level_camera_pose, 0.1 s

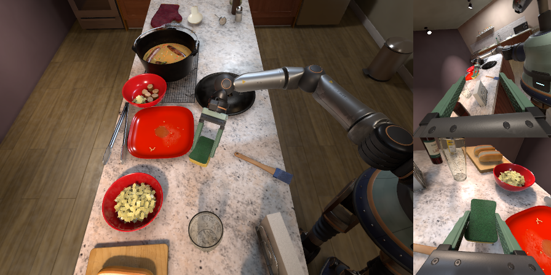R -22 650 391, -32 62 -72, -91 1 41, 55. L 416 395 -135, -38 7 92, 87 36 33, 80. Camera 1655, -1 83 56, 100 2 0
R495662348468562428409501541055 L604599216462507592587536533080

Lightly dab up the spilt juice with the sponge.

R489662351458562433416501554054
